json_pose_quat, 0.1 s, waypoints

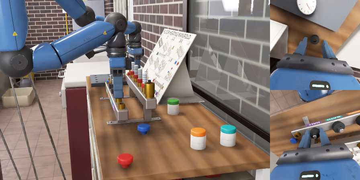R 372 -112 993, 0 0 -100, 10 100 0, 33. L 551 527 941, 0 0 -100, -17 99 0, 52. Base. Camera 245 -1114 1261, 17 95 -25, 98 -19 -2
{"right": {"position": [0.372, -0.112, 0.993], "rotation": [0.000, 0.048, 0.999, -0.001], "gripper": 0.033}, "left": {"position": [0.551, 0.527, 0.941], "rotation": [0.001, -0.084, 0.996, -0.001], "gripper": 0.052}, "base": [0.000, 0.000, 0.000]}

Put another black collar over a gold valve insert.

{"right": {"position": [0.372, -0.113, 0.992], "rotation": [0.000, 0.383, 0.924, -0.001], "gripper": 0.000}, "left": {"position": [0.552, 0.526, 0.942]}, "base": [0.000, 0.000, 0.001]}
